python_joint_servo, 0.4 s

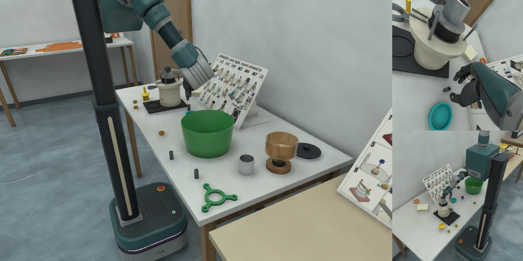R joints 27 29 -79 106 23 -49 16, 331 81 825, -2 -2 -100, 46 89 -2, 32, tips 15 23 124, 24 70 125, 6 71 125, -10 40 66, -21 39 60. Torso joints 844. Base. Camera -179 -1136 1333, 36 80 -48, 90 -43 -4
arm.servo_j([0.474, 0.514, -1.375, 1.856, 0.409, -0.857, 0.276])
arm.gripper.move(0.032)
arm.move_thumb(0.015, 0.023, 0.124)
arm.move_index(0.024, 0.070, 0.125)
arm.move_middle(0.006, 0.071, 0.125)
arm.move_ring(-0.010, 0.040, 0.066)
arm.move_little(-0.021, 0.039, 0.060)
torso.move(0.844)
base.move(0.000, 0.000, 0.000)

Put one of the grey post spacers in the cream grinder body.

arm.servo_j([0.436, 0.501, -1.369, 1.796, 0.362, -0.803, 0.289])
arm.gripper.move(0.033)
arm.move_ring(-0.011, 0.040, 0.066)
